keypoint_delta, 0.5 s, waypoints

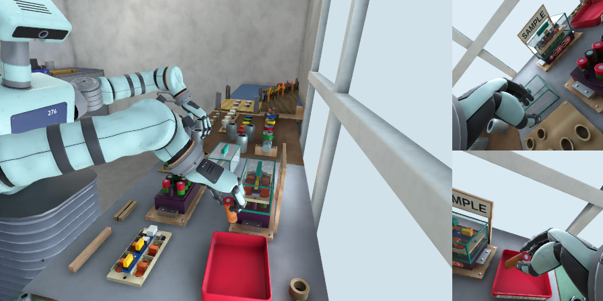R 18 282 422, 19 91 37, 89 0 -46, 13, tips 13 26 104, 20 52 105, 5 51 105. L -83 291 832, 0 100 0, -98 0 19, 26, tips 12 -20 105, 20 -58 106, 5 -59 105. Base. Camera 426, 2 38 92, 100 -5 0

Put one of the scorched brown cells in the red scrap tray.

R538543464528490510504490519t501514496i498491497m500494497 L500500501505500499496500501t500501500i501499500m499499500 B500500500
